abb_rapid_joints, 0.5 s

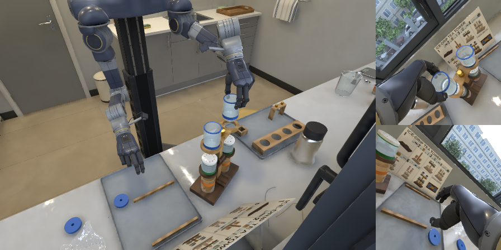R joints -57 5 73 101 9 -42 -16, 543 -279 163, 41 -5 -91, 90 -11 42, 50, tips 15 14 124, 24 80 125, 6 79 125, -10 40 66, -21 39 60. L joints 14 77 -48 69 42 -89 27, 646 78 395, -2 -2 -100, -99 17 1, 50, tips 16 -13 125, 23 -79 125, 7 -77 125, -10 -43 56, -22 -42 51. Torso joints 700. Base. Camera 1078 -390 800, -65 41 -64, 55 84 -1
T_ROB_R: MoveAbsJ [-56.7,5.2,73.4,101.0,9.1,-41.8,-15.9], vmax, fine, tool0;
T_ROB_R: g_MoveTo 50.4;
T_ROB_R: Set_thumb [14.5,13.8,123.9];
T_ROB_R: Set_index [23.6,79.6,125.0];
T_ROB_R: Set_middle [6.2,78.9,125.0];
T_ROB_R: Set_ring [-9.7,40.0,66.0];
T_ROB_R: Set_little [-21.4,38.7,59.6];
T_ROB_L: MoveAbsJ [13.6,76.9,-48.2,68.5,41.5,-88.7,26.8], vmax, fine, tool0;
T_ROB_L: g_MoveTo 50.1;
T_ROB_L: Set_thumb [15.7,-13.0,124.5];
T_ROB_L: Set_index [23.4,-79.5,125.4];
T_ROB_L: Set_middle [6.9,-76.7,124.9];
T_ROB_L: Set_ring [-10.0,-43.3,55.9];
T_ROB_L: Set_little [-22.1,-41.7,50.6];
Set_torso [699.9];
Set_base [0.0,0.0,0.0];

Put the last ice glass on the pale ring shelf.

T_ROB_R: MoveAbsJ [-56.7,5.1,73.4,101.0,9.2,-41.8,-15.9], vmax, fine, tool0;
T_ROB_R: g_MoveTo 50.6;
T_ROB_R: Set_thumb [14.5,13.4,123.9];
T_ROB_R: Set_index [23.5,79.9,124.9];
T_ROB_R: Set_middle [5.4,79.6,124.8];
T_ROB_R: Set_ring [-9.7,40.1,65.5];
T_ROB_R: Set_little [-20.7,39.1,59.8];
T_ROB_L: MoveAbsJ [14.8,73.6,-47.4,68.7,41.9,-85.9,26.1], vmax, fine, tool0;
T_ROB_L: g_MoveTo 35.6;
T_ROB_L: Set_thumb [15.8,-36.0,120.5];
T_ROB_L: Set_index [22.5,-68.0,124.2];
T_ROB_L: Set_middle [7.0,-67.0,122.2];
T_ROB_L: Set_ring [-10.2,-43.1,55.8];
T_ROB_L: Set_little [-21.7,-41.7,50.5];
Set_base [0.0,0.1,0.0];
